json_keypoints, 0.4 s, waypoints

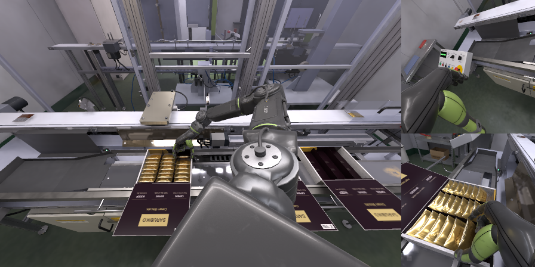R 364 -351 54, -29 42 -86, 84 54 -2, 45, tips 15 6 124, 15 88 125, 6 44 68, -10 41 61, -21 40 55. L 450 253 360, 0 0 -100, -100 0 0, 96, tips 15 12 123, 21 -106 124, 4 -106 125, -13 -107 122, -28 -104 102. Base. Head -56 45. Camera 67 -68 621, 40 -59 -71, -83 -56 0
{"right": {"points": [398.5, -401.1, 157.1, 336.5, -368.2, 54.5, 391.1, -333.1, 53.4], "thumb": [15.0, 5.8, 124.4], "index": [14.9, 87.5, 125.1], "middle": [6.2, 43.8, 68.1], "ring": [-9.8, 40.9, 60.8], "little": [-21.1, 40.2, 54.8]}, "left": {"points": [450.1, 252.8, 479.7, 391.9, 252.8, 359.9, 507.9, 252.7, 359.6], "thumb": [15.1, 12.0, 123.1], "index": [21.1, -105.7, 124.2], "middle": [4.0, -106.2, 125.3], "ring": [-12.5, -106.9, 121.5], "little": [-28.1, -104.4, 102.2]}, "base": [0.0, 0.0, 0.000], "head": [-0.976, 0.785]}

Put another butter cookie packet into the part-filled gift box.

{"right": {"points": [397.9, -401.3, 156.0, 333.0, -370.4, 53.4, 393.6, -331.4, 52.1], "thumb": [14.9, 0.1, 124.3], "index": [14.9, 93.3, 125.0], "middle": [6.2, 43.8, 68.0], "ring": [-9.9, 41.1, 61.1], "little": [-20.6, 40.2, 54.6]}, "base": [-0.1, -0.1, 0.000], "head": [-0.973, 0.785]}
